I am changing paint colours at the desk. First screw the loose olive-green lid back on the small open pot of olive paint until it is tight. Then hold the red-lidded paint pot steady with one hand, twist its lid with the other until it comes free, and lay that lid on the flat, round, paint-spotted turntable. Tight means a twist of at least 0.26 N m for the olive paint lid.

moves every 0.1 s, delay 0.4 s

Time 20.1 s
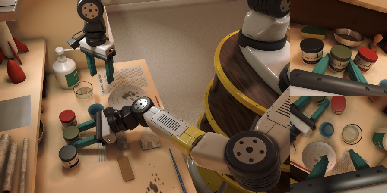C546 R462647416500600499414500552064e536531426 L438673365408538487486500599051e560619316

hold
hold
hold
hold
hold
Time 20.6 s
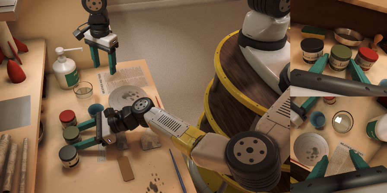C546 R463647426500600500415500553064e536528432 L438674365408537487486500599058e560620315

hold
hold
L501499499
R501499499
hold
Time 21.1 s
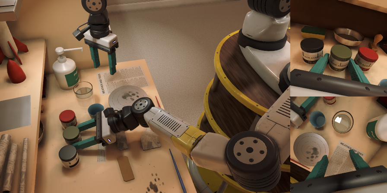C546 R463647426500600500415500553064e536528432 L438674365408538487486500599058e560620315

hold
hold
L505496501500500500503
L510493502
L516486502500499499500
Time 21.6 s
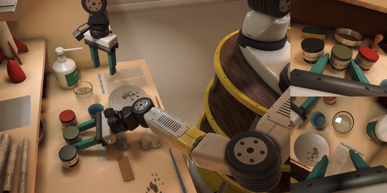C546 R463647425500600500415500553064e536528432 L438674365408538487486500599058e560619315

L520480504501499497500
L518476506501498495500
L513476509501497493500
L503480518502497492500
L493484527502497491500
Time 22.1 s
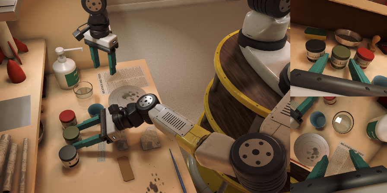C546 R463647425500600500415500553064e536528432 L443669366409539486485500599061e561618313

L487487533501497490500
L485488533501497491500
R501499501 L489491527502497493500
L494494517501498495500
L497496508
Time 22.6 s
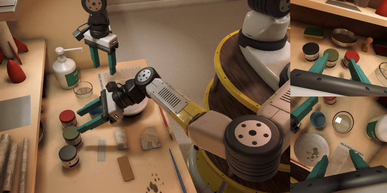C546 R463647425500600500415500553064e536528432 L445659375416552484480500598061e555606315

hold
L501499500
hold
L500500500
L498506499e500509502
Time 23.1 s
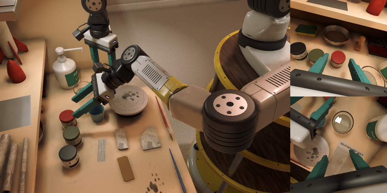C546 R463647426500600500415500553064e536528432 L440656385422560481477500597061e545600328

L494514499
L490521498
L488525497
L488522497
L488516498
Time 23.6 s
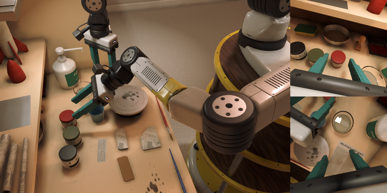C546 R463647426500600500415500553064e536528432 L439658385422560481477500597061e545602328

L491511498
L494507498
L497502499
hold
hold
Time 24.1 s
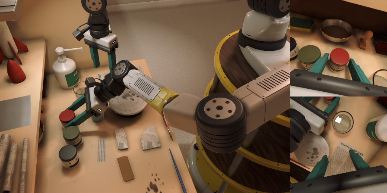C546 R463647426500600500415500553064e536528432 L432670384422560481477500597061e543608333

L501499500500500500460
L501499500500500500460
L501499501500500500460
hold
L501499500500500500490
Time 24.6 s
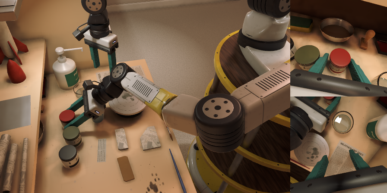C546 R463647426500600500415500553064e536528432 L431671383422560481477500597061e543609334

L501499500500500500490
L501499500500500500490
hold
hold
hold
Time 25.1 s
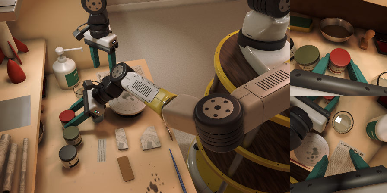C546 R463647426500600500415500553064e536528432 L431671383422560482477500597051e543609334

hold
hold
L502492500500501500500
L503484500500503500500
L505475499500506500500
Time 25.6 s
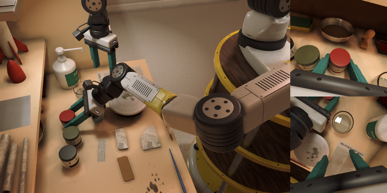C546 R463647426500600500415500553064e536528432 L431671383422560482477500597051e543609334

L507469498500508500500
L513470495501508500500e513484476
L521476491500508500500
L530486487500509500500
L537496484500509500500
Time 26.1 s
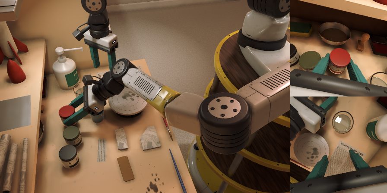C546 R463647426500600500415500553064e536528432 L432663383421560486483500599051e544605330

L538502483500509500500
L535507484500509500500
L527518489500509500500
L518528494500508500500e520518486
L510529497501506500500e513522493
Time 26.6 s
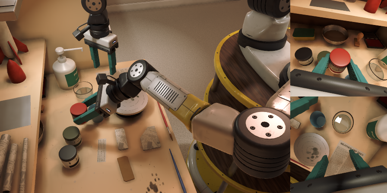C546 R463647426500600500415500553064e536528432 L447655376420560500500500600051e556597313

L506526498500504500500e508518497
L504517500500503500500e503512500
R501500500 L502509501500501500510
R501500493 L501503500500500500507
R500501484
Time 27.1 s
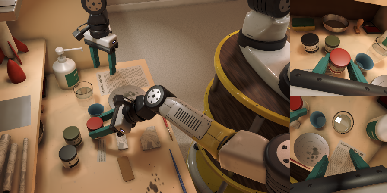C546 R463647425500600500415500553064e536528432 L458667371421560511514500599051e569602302

R499502470
R499504458
R499505451 L501499500
R499504450
R499504450 L500501500500500503500
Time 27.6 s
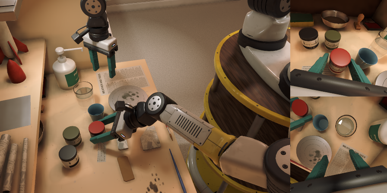C546 R463648420500600500415500553064e536529430 L458671371421560512516500599061e570606301

R499505451 L500502501501500507500
R499506453 L500503501502500512500
R499508457 L500503501502500516500
R499512465 L500502501502500514500e523546505
R500514473 L500501501502500510460e514529505
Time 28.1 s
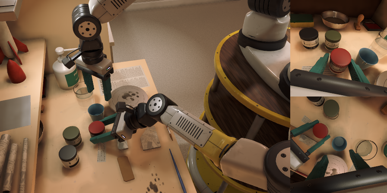C546 R461650393500600501415500553064e536538416 L458672371419558513516500599058e571608301

R500511483 L500500502501500506460e506515504
R500507490 L501500501500500502460
R500503496
L501499501500500500460
L501499501500500500490
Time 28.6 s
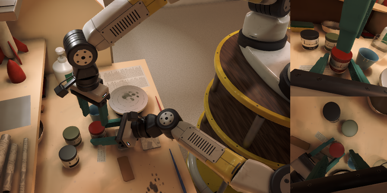C546 R460657373500600501415500553064e535551405 L458673371409538514516500599058e582628302

L501499501500500500490
L500499501500500500490
hold
R501500501
L501499501
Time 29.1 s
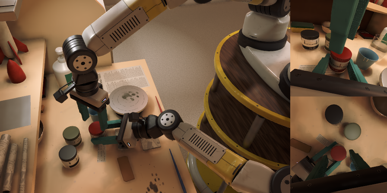C546 R460658371500600500415500553064e534553403 L458673371408538514515500599050e583629302

hold
hold
hold
hold
R501499502 L501499502
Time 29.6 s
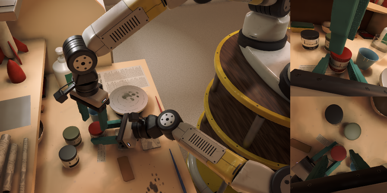C546 R460658371500600500415500553064e534553403 L458673371408538514515500599050e583629302

hold
R501499502
hold
hold
R501503502
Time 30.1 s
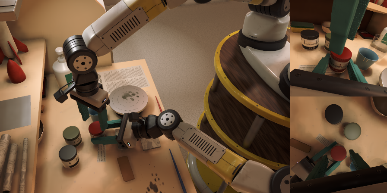C546 R460658371500600500415500553064e534553403 L458673371408538514515500599050e583629302

R502508502
R502512502
R501514501
R500511501
R501506501
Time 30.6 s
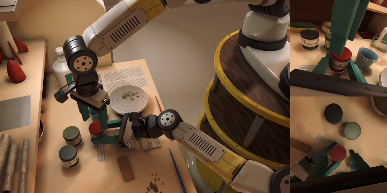C546 R460659371500600500415500553064e534553403 L458673371408538515515500599050e582629302

hold
R501500501
hold
R501499502500500500460
R501499502500500500460
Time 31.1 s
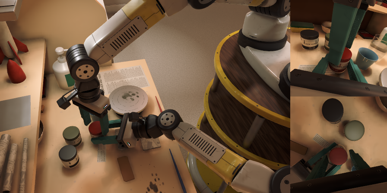C546 R460665371500600500415500553064e533557403 L458673371408538515515500599050e583629302

R501499501500500500460
hold
R501499501499500500460
R501499501499500500490
R501499501500500500490
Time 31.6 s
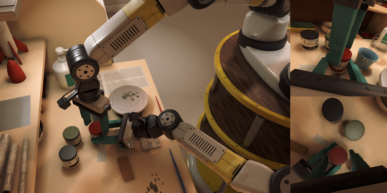C546 R460665371500600500415500553058e533557403 L458673371408538515515500599050e582629302

R501499501500500500490
hold
hold
hold
hold
